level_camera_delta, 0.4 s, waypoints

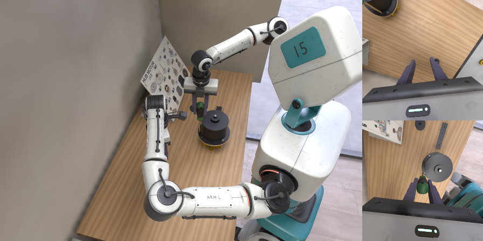R 52 802 753, 0 100 0, 99 0 -15, 33. L -101 825 564, 0 100 0, 26 0 -96, 50. Base. Camera 1052, -3 75 66, 100 4 0

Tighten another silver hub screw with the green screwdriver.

R503499567501469500468 L500501500500500500500 B500500500
